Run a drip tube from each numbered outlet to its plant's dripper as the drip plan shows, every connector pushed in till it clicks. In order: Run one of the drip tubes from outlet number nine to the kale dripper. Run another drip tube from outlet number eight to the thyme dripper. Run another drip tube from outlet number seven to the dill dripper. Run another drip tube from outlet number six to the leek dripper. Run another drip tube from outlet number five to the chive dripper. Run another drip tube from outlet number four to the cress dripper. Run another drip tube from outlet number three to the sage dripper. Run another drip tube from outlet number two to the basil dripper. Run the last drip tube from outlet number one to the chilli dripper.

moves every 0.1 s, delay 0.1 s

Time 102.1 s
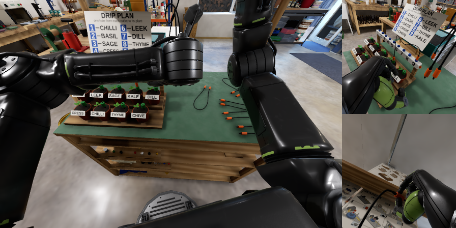C548 R519442383481500598500400500001t515534607i519555608m507545563r490543556l478542551e551537322 L499555342529570565591501458020t517478607i517429608m506457574r490460566l479461559e434532298

hold
hold
hold
hold
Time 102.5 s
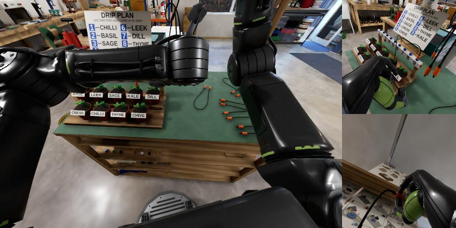C548 R519442383480500598500400500001t515534607i519555608m507545563r490543556l478542551e552536322 L499554342530571564591500458020t517478607i517429608m506457574r490460566l479461559e434531298

L501499498
Rt502513495 L501499499
hold
hold
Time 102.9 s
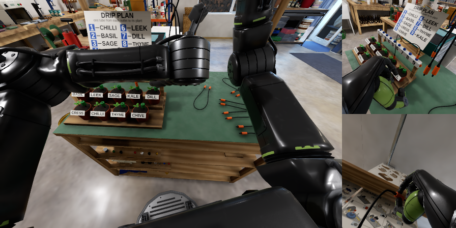C548 R519442383481500598500400500001t515534607i519555608m507545563r490543556l478542551e552536322 L499554342530571564591500458020t517478607i517429608m506457574r490460566l479461559e435531298

L494498510499507498500e483496496
L491496522497514497500e468494492
L490494526497517497500e467499492
L495494526497518497500
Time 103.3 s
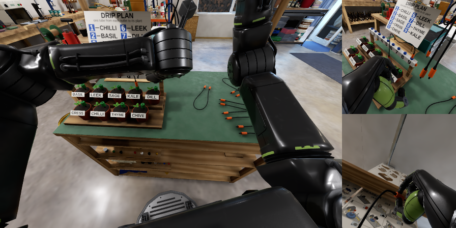C548 R519442383481500598500400500001t515534607i519555608m507545563r490543556l478542551e552537322 L498554348539571558584497446020t517478607i517429608m506457574r490460566l479461559e428530297

L504495523498516497500
L510497519499512497500
L509498510500507498500
hold
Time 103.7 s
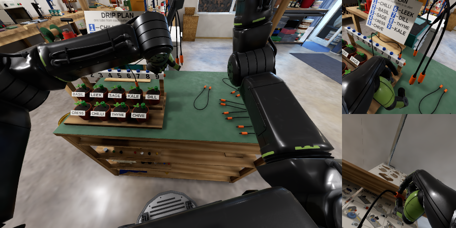C548 R519442383481500598500400500001t515534607i519555608m507545563r490543556l478542551e552537322 L501553358553571546571492430020t517478607i517429608m506457574r490460566l479461559e422533296

hold
hold
hold
hold
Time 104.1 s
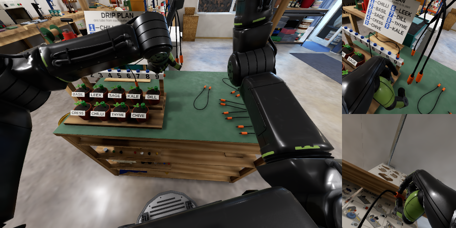C548 R519442383481500598500400500001t515534607i519555608m507545563r490543556l478542551e552537322 L501553358554571545570492430020t517478607i517429608m506457574r490460566l479461559e422533296

L499499500
L498500500
hold
L499499498
hold
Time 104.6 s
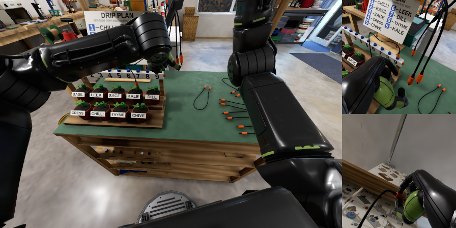C548 R519442383481500598500400500001t515534607i519555608m507545563r490543556l478542551e552537322 L501553358554571545570492430020t517478607i517429608m506457574r490460566l479461559e422534296

hold
L508498505
L516498511
L515499511
L510499508500500500500
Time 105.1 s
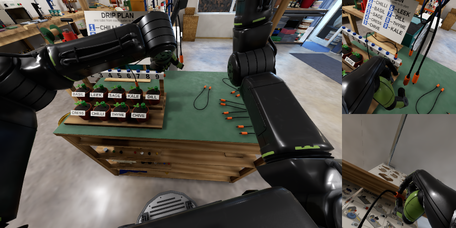C548 R519442383481500598500400500001t515534607i519555608m507545563r490543556l478542551e552537322 L504553361554571545570492430020t517478607i517429608m506457574r490460566l479461559e426534297

L504499503
hold
hold
hold
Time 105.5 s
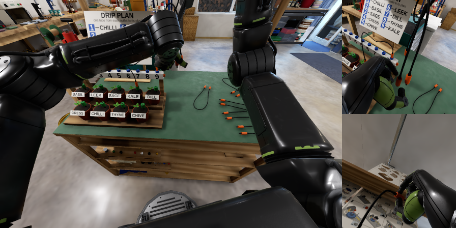C548 R519442383481500598500400500001t515534607i519555608m507545563r490543556l478542551e552537322 L507553363554571545570492430020t517478607i517429608m506457574r490460566l479461559e429534298

L500499499t500495500i500505500
hold
L500499499i501505500
Lt500498500i501505500
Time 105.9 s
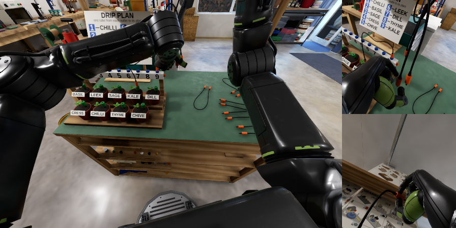C548 R519442383481500598500400500001t515534607i519555608m507545563r490543556l478542551e552537322 L507553363554571545571492430015t517474607i517432608m506457574r490460566l479461559e429534298

Li501505500
Rt503513496i504483484 Lt500498500i500505500
Lt500497500i500505500
Lt500496500i500505500
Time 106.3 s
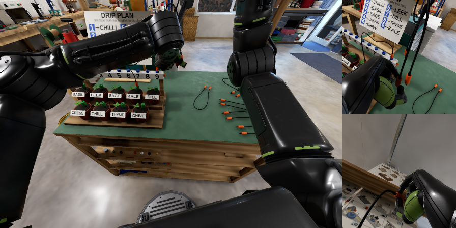C548 R519442383481500598500400500001t515534607i519555608m507545563r490543556l478542551e552537322 L507553363554571545571492430009t517471607i518439608m506457574r490460566l479461559e429534298

Lt500496500i501506500
Lt500496500i501506500
Lt500501499i500501499
Lt501498498i501503497m500500499r500500499
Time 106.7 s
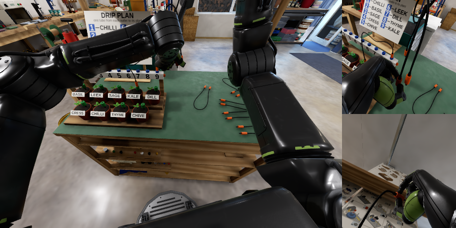C548 R519442383481500598500400500002t515533607i519555608m507545563r490543556l478542551e552537322 L507553363554571545571492430003t517468607i519443609m506457574r490460566l479461559e429534298

Lt501494496i501506495m500500497r500500497l500500498
Lt501492496i501507496l501500497
Lm500500497r500500497
Lt500493497i501508496m500500497r500500497l501499497
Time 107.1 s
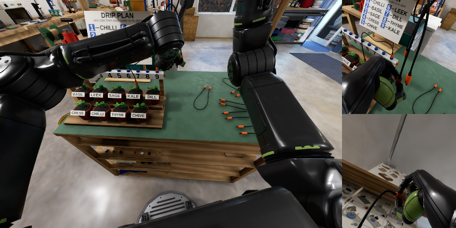C548 R519442383481500598500400500002t515533607i519555608m507545563r490543556l478542551e552537322 L507553363554571545571492430001t518467606i519444608m506457571r490460563l479461557e429534298

Lm500500497
Lm500500497r500500497l500500498
R501500498t503513496i504484486 Lt501491495i502511494m500500497r500499497l500500498
R506503499 Lt501489495i503513493m500500497l500499498
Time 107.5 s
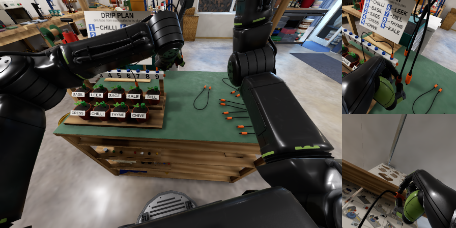C548 R519442383481500598500400500002t515533607i519555608m507545563r490543556l478542551e552537322 L507553363554571545571492430001t518466606i518443608m506456568r490460560l479460554e429534298

R512506500499500500500t503512496i504485486 Lt501489494m500500497r500499498l500499498
R517509501498500499500i504485487 Lm500499498r500499498
R523513502497500499500t502512496 Lm500499498l500499499
R531519503496500499500 Lm500499499r500499499
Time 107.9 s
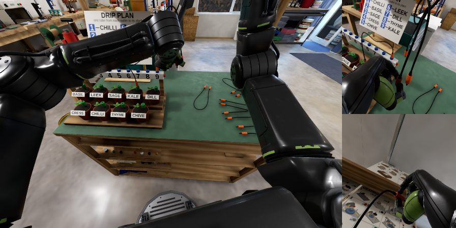C548 R524445384481502598499400502002t515533607i519555608m507545563r490543556l478542551e556539322 L507553363554571545570492430001t518466606i518444608m506456564r490459557l478459552e429534298

R537522503496501499500 L498498498r500499499
R540525504495501499500 L495494496502501502500
R541527504494500498500 L491489494505501504500e493491496
R540529502494500498500 L488484492507501505500e489488494
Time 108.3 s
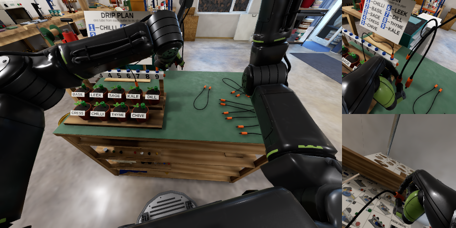C548 R540455386482508598498400508002t515533608i519555608m507545563r490543556l478542551e568547322 L506552363553571546570493429001t518466606i518444608m506455563r490458556l478459551e428533297

R538531501494501498500i503486488 L485480490509502506500e487488493
R537533502493501498500 L483476490512502508500e486487491
R535535502492500498500 L484473492514502509500
R533536500492500498500 L486471494514503510500
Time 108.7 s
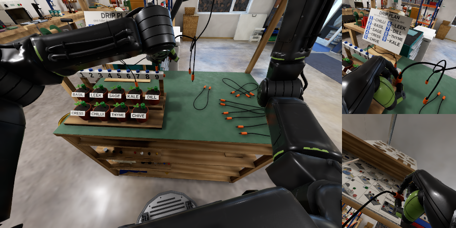C548 R557470387483518597495402518003t516532609i520555607m507545563r490543556l478542551e583556318 L500544360547569555568510428001t518466606i518444608m506455563r490458556l478459551e422528294

R532538499491501497500t501513494i502487490 L488470496514503510500
R530539499490501497500 L490470498514503510500
R529539498491501497500 L490471499514502510500e493486491
R528541498491500497500 L491470499514502510500e493486490
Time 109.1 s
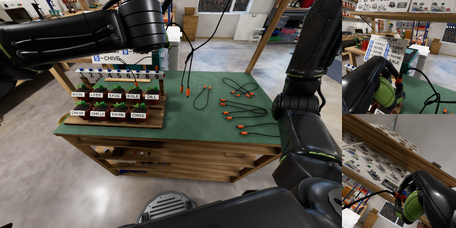C548 R572488387485531594492405530003t516532608i519555607m507545563r490543556l478542551e596565310 L495531359540563567562536430001t518466606i518444608m506455563r490458556l478459551e417522290

R527541498490500498500 L491470500514503510500e493489491
R528541498490501498500 L491471500514503510500e492491491
R527539499491501497500 L491470500515503509500e492493492
R526538499491501497500 L491471500515503509500e492494492
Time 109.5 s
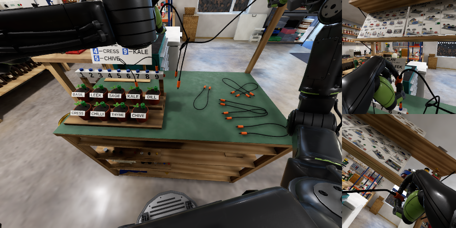C548 R586509387487546588489411545003t516532608i519555607m507545563r490543556l478542551e609574296 L490516360533551579550561439001t518466606i518444608m506455563r490458556l478459551e413516285

R523534498492501498500 L492472500514503509500e493494492
R518526498493501498500e513504482 L492474500512502509500
R514519499495501498500 L493478500510502507500
R510514499496500499500t501514493i502487491 L494483499509502505500
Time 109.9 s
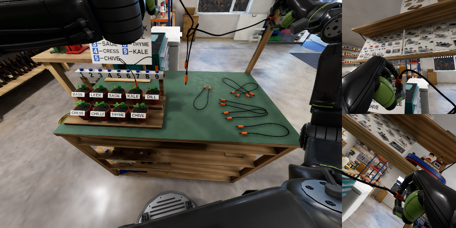C548 R595523386490555583487417554003t516532608i519555607m507545563r490543556l478542551e613576290 L487505361530541586539577450001t518466606i518444608m506455563r490458556l478459551e410514282

R506510499497500499500 L495488499506501504500
R503504498 L497494499503500502500
Lt501490495i503513491
hold
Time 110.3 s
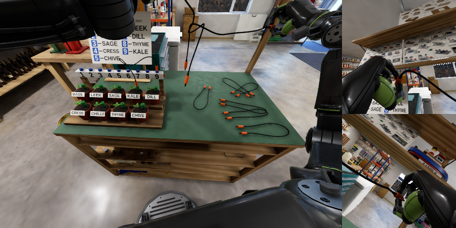C548 R599528386491558581486419557002t515533608i520555608m507545563r490543556l478542551e615577287 L486500361529535589534584457001t518466606i518444608m506455563r490458556l478459551e408513281

hold
hold
hold
R498498499
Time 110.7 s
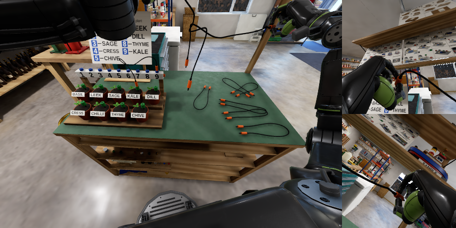C548 R599528386491558581486419557002t515533607i520555608m507545563r490543556l478542551e615577287 L486500361529534589534584457001t518466606i519444608m506455563r490458556l478459551e408513281

hold
hold
hold
R499498499
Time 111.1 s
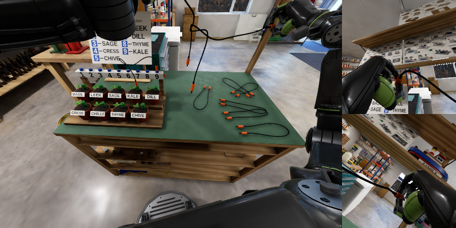C548 R598528386491558581486419557001t515534606i520555608m507545563r490543556l478542551e615577287 L486500361529534589534584457001t518466606i519444608m506455563r490458556l478459551e408513281

hold
hold
hold
Rt503511496
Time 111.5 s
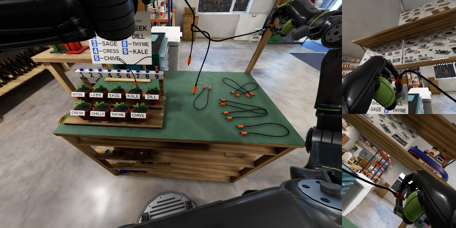C548 R598527387491558581486419557001t515534606i520555608m507545563r490543556l478542551e615577287 L486500361529534589534584457001t518466606i519444608m506455563r490458556l478459551e408513281

hold
hold
hold
hold
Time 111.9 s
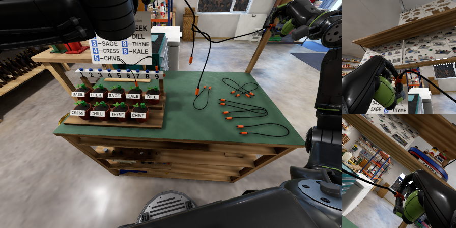C548 R598527387491558581486419557001t515534607i520555608m507545563r490543556l478542551e615577287 L486500361529534589534584457001t518466606i519444608m506455563r490458556l478459551e408513281

hold
hold
hold
hold
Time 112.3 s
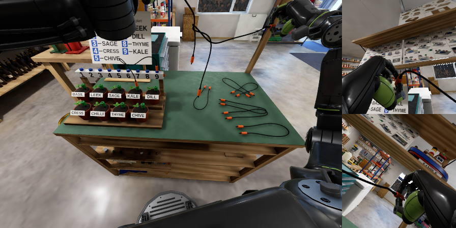C548 R598528387491558581486419557001t515534607i520555608m507545563r490543556l478542551e615577287 L486500361529534589534584457001t518466606i519444608m506455563r490458556l478459551e408513281

hold
hold
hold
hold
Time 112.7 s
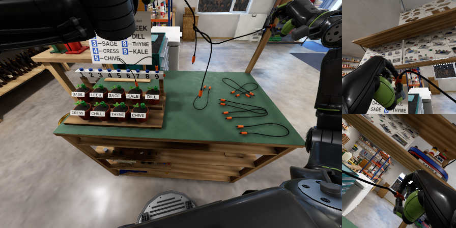C548 R598528387491558581486419557001t515534607i520555608m507545563r490543556l478542551e615577287 L486500361529534589534584457001t518466606i519444608m506455563r490458556l478459551e408513281

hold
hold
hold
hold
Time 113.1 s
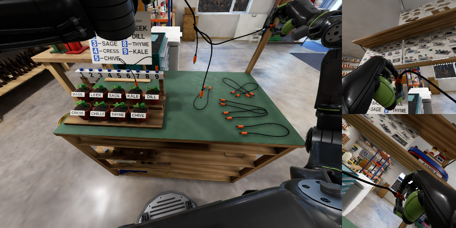C548 R598527387491558581486419557001t515534607i520555608m507545563r490543556l478542551e615577287 L486500361529534589534584457001t518466606i519444608m506455563r490458556l478459551e408513281

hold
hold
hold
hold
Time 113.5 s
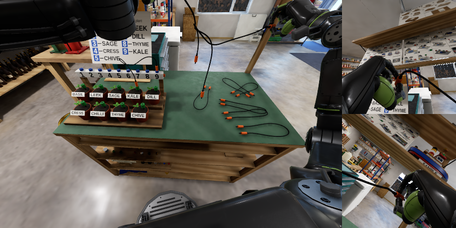C548 R598527387491558581486419557001t515534607i520555608m507545563r490543556l478542551e615577287 L486500361529534589534584457001t518466606i519444608m506455563r490458556l478459551e408513281

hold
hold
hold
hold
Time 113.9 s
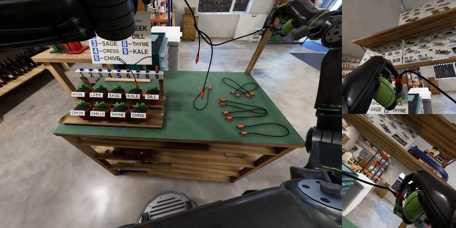C548 R598527387491558581486419557001t515534607i520555608m507545563r490543556l478542551e615577287 L486500361529534589534584457001t518466606i519444608m506455563r490458556l478459551e408513281

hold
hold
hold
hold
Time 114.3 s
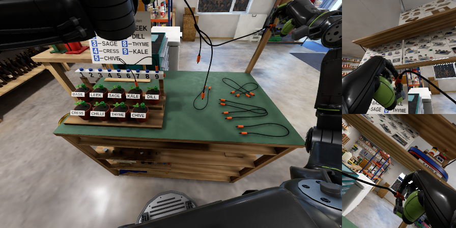C548 R598527387491558581486419557001t515534607i520555608m507545563r490543556l478542551e615577287 L486500361529534589534584457001t518466606i519444608m506455563r490458556l478459551e408513281

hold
Rt504511495
hold
hold
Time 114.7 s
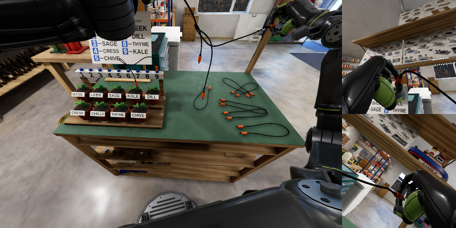C548 R598527387491558581486419557001t515534607i520555608m507545563r490543556l478542551e615577287 L486500361529534589534584457001t518466606i519444608m506455563r490458556l478459551e408513281

hold
hold
hold
hold
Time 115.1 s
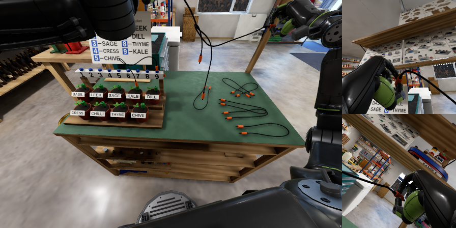C548 R598527387491558581486419557001t517534607i520555608m507545563r490543556l478542551e615577287 L486500361529534589534584457001t518466606i519444608m506455563r490458556l478459551e408513281

hold
hold
hold
hold
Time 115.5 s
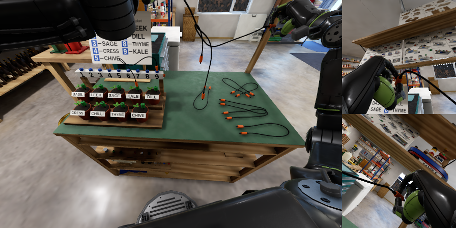C548 R598527387491558581486419557001t517534607i520555608m507545563r490543556l478542551e615577287 L486500361529534589534584457001t518466606i519444608m506455563r490458556l478459551e408513281

hold
hold
hold
hold
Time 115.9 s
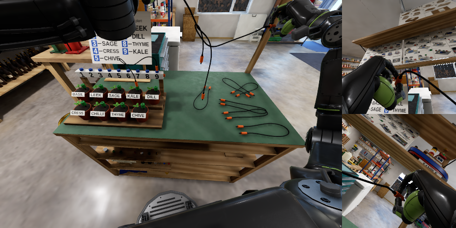C548 R598527387491558581486419557001t517534607i520555608m507545563r490543556l478542551e615577287 L486500361529534589534584457001t518466606i519444608m506455563r490458556l478459551e408513281

hold
Lt501491496i503514490
hold
hold
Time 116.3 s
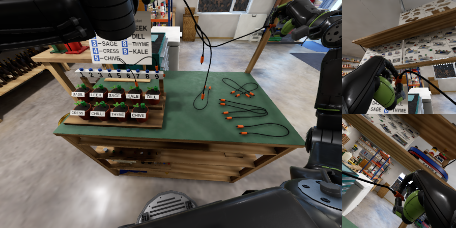C548 R598527387491558581486419557001t517534607i520555608m507545563r490543556l478542551e615577287 L486500361529534589534584457001t518466606i519444608m506455563r490458556l478459551e408513281

hold
hold
hold
hold
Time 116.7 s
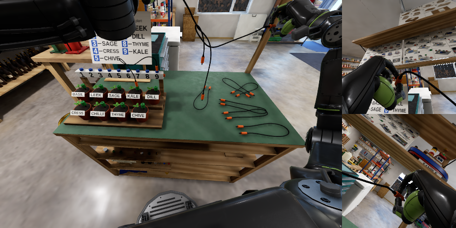C548 R598527387491558581486419557001t517534607i520555608m507545563r490543556l478542551e615577287 L486500361529534589534584457001t517466606i519444608m506455563r490458556l478459551e408513281

hold
hold
hold
hold
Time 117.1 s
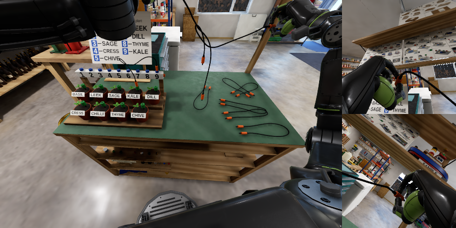C548 R598527387491558581486419557001t517534607i520555608m507545563r490543556l478542551e615577287 L486500361529534589534584457001t517466606i519444608m506455563r490458556l478459551e408513281

hold
Rt501511495
R500498499 L499497498
R502494499501500500500 L497491498502501501500
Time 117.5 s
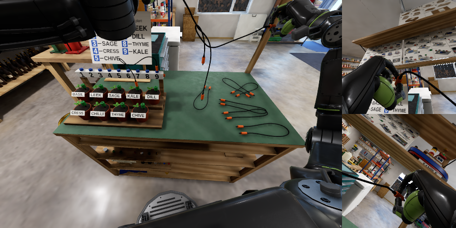C548 R598527387491558581486419557001t517534607i520555608m507545563r490543556l478542551e615577287 L486500361529534589534584457001t517466606i519444608m506455563r490458556l478459551e408513281

R504489499502500501500 L495482497504501502500
R506483499503500501500 L491471494506501504500e495491490
R509478500504499501500 L488461492508502506500e493488486
R512471500505499501500 L486454491510502507500e491489485
